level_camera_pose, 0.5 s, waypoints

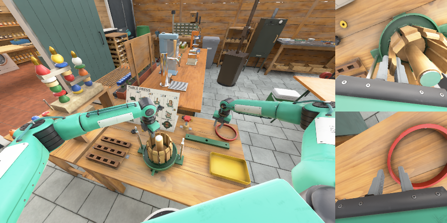R 381 652 558, 0 100 0, 85 0 -52, 31. L -93 535 392, 0 100 0, 69 0 -73, 13. Base. Camera 695, 0 67 74, 100 0 0
R595663390500600500585500448031 L477634348500600500569500427013 B500500500

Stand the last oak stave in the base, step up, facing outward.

L476635348499600499569500427006
